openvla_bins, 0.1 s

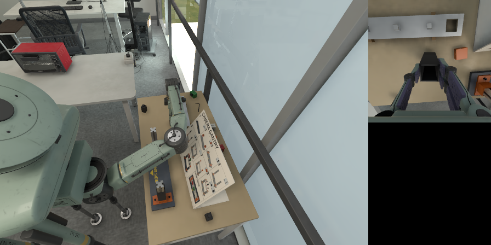R -79 -54 1151, -4 65 76, 10 76 -64, 37. Base. Camera 939, 4 -65 -76

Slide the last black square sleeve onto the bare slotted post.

129 125 124 128 128 128 61 128 128 128
